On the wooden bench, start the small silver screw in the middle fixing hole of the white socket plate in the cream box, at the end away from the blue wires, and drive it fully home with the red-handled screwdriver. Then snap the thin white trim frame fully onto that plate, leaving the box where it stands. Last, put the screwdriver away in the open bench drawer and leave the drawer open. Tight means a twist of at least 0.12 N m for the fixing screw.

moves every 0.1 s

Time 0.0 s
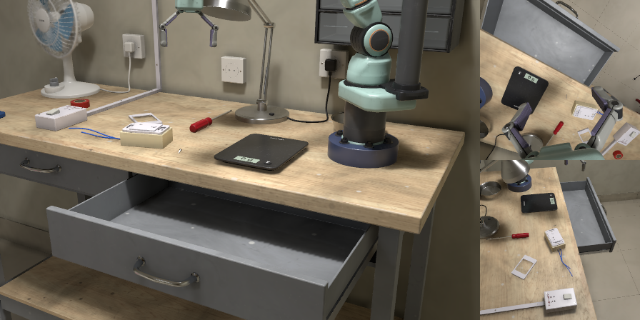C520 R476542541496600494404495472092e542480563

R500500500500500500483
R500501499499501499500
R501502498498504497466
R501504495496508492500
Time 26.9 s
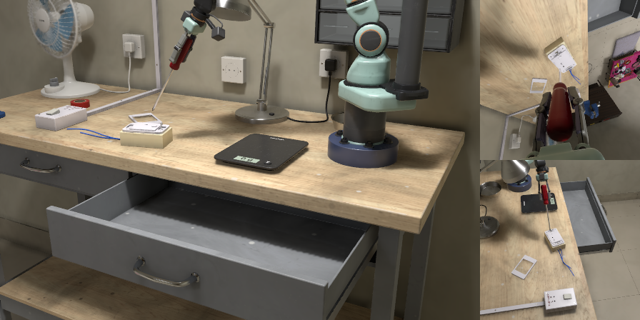C520 R464555595455588515451489414027e546477580

R478477502484481475500
R478484505489478474500
R477492505496478474500
R478499504501479475500
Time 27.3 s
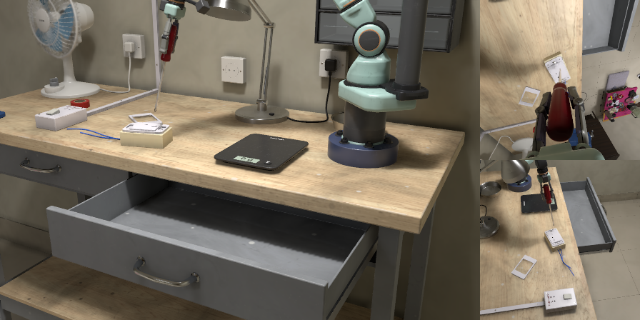C520 R457550596479598497467490406027e535485586

R480505502504483479500
R484508500505487483500
R489509499504491489500
R494508499
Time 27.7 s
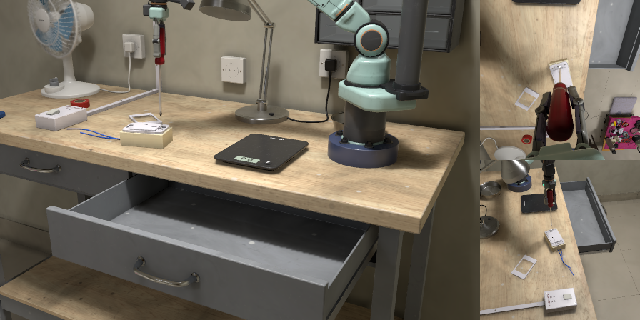C520 R452553597497600499480499402027e521499584

hold
R499503500
hold
hold
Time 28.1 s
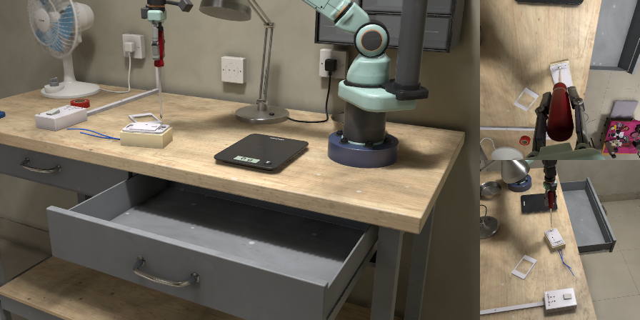C520 R452554596499600500481500402027e519501584

hold
R501500500501477500500
R502501500501453500500
R502501500502432500500
R501501501501423500500
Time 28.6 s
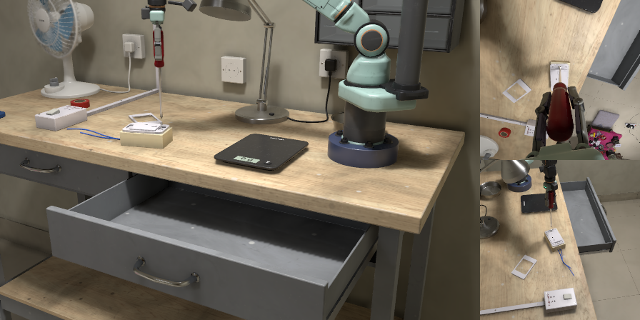C520 R452554596498600500516501401027e519501584

R500500501501420500500
R500500501501419499500
R500500501502418500500
R500500501502418500500
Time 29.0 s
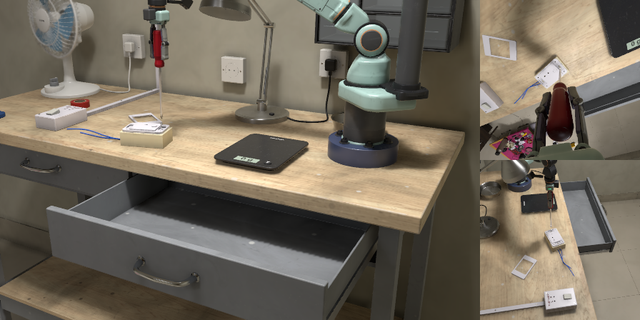C520 R452554597498600500584501446027e518503586

R499500501501418500500
R499500501501419499500
R499500501501419499500
R499500500502419500500
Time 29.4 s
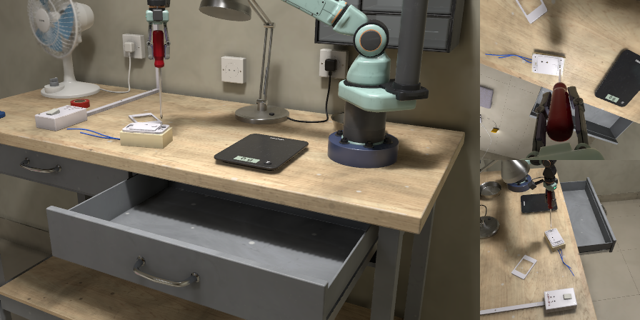C520 R452554597499600500596501528027e515509589

R499500500501418500500
R499500500501422500500
R499500500501442500500
R499500500501465500500
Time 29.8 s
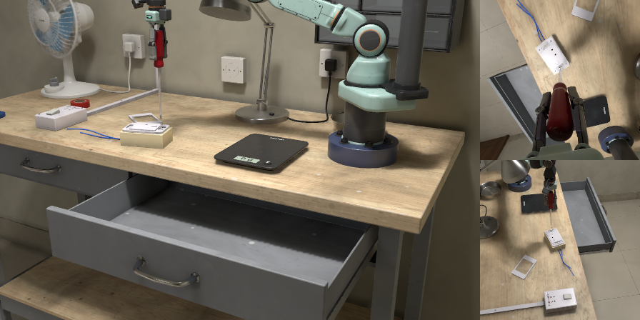C520 R451554597499600500546500589027e513516591

R500500500
hold
hold
hold
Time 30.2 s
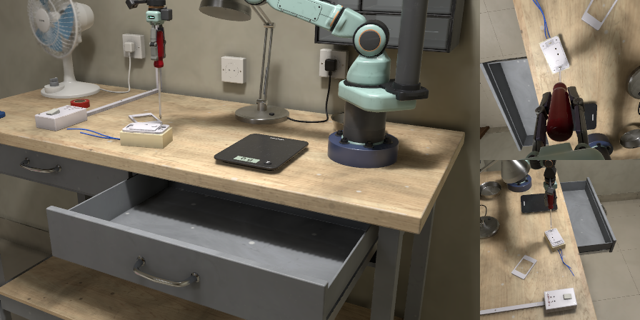C520 R451554597498600501534500594027e513517592

R501502499
R501505498
R501507498
R501507499
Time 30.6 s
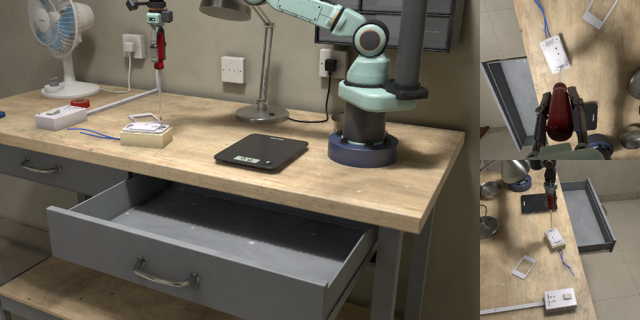C520 R452556596498600501534500594027e513517591

R501506500
R500505500
R500504500
R500504500
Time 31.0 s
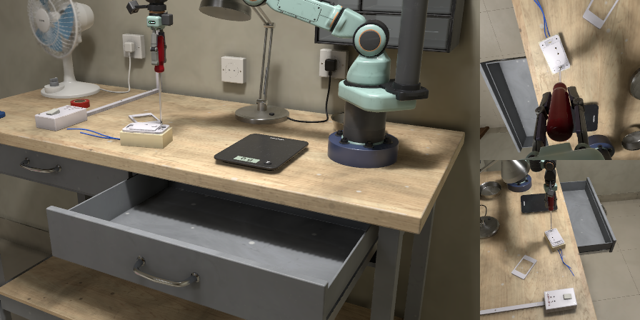C520 R452557596498600501534500594027e513517592

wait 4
R500502500
R500503500
hold
hold
